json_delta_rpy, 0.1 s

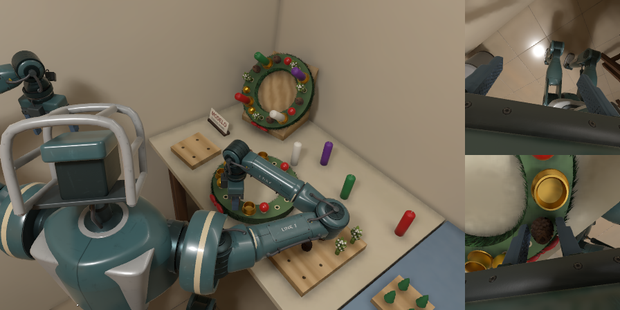R 345 -230 854, 0 -1 -100, -98 -18 1, 38. L 302 286 1084, 0 0 -100, 0 -100 0, 110. Base. Camera -351 -334 1716, 72 12 -68, 19 -98 2

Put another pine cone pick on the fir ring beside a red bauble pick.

{"right": {"position": {"x": 0.0, "y": 0.0, "z": 4.0}, "grip": 0.40}}
